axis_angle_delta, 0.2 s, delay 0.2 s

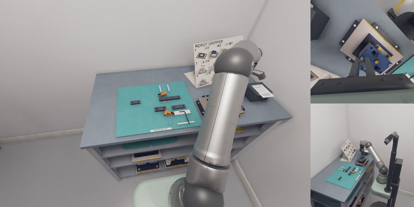R 514 -403 118, 0 0 -100, -71 70 0, 15. Base. Head -9 49. Camera 10 138 661, 65 -10 -75, -15 -99 0

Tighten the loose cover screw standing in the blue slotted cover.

position: 0.1 -0.1 0.1; rotation: 0.01 0.00 1.00 50.2
base: 0.0 0.0 0.0
head: -0.1 -0.1
